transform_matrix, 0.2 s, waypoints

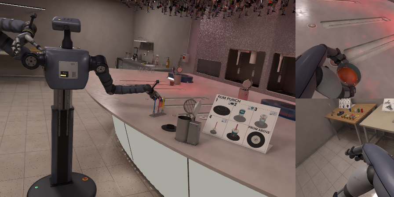R 448 -236 487, 71 43 -56, 48 -87 -7, 96, tips 15 -12 123, 21 106 124, 4 106 125, -13 107 122, -28 104 102. L 12 821 93, 22 72 -66, 95 -30 0, 49, tips 15 -15 124, 24 -79 126, 6 -78 125, -10 -41 57, -22 -40 52. Base. Camera 1778 -263 584, -86 46 -23, 45 89 10
right matrix: 0.519 0.483 0.705 0.448 0.225 -0.873 0.432 -0.236 0.824 -0.066 -0.562 0.487; gripper: 0.096; thumb: 0.015 -0.012 0.123; index: 0.021 0.106 0.124; middle: 0.004 0.106 0.125; ring: -0.013 0.107 0.122; little: -0.028 0.104 0.102
left matrix: 0.197 0.954 0.224 0.012 0.627 -0.298 0.719 0.821 0.753 -0.001 -0.658 0.093; gripper: 0.049; thumb: 0.015 -0.015 0.124; index: 0.024 -0.079 0.126; middle: 0.006 -0.078 0.125; ring: -0.010 -0.041 0.057; little: -0.022 -0.040 0.052
base: 0.000 0.000 0.000

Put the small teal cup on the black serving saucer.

right matrix: 0.519 0.483 0.705 0.448 0.225 -0.873 0.432 -0.236 0.825 -0.066 -0.562 0.487
left matrix: 0.235 0.934 0.267 0.012 0.614 -0.356 0.704 0.822 0.753 -0.001 -0.658 0.135; gripper: 0.034; thumb: 0.016 -0.029 0.122; index: 0.023 -0.071 0.125; middle: 0.006 -0.072 0.124; little: -0.021 -0.041 0.051
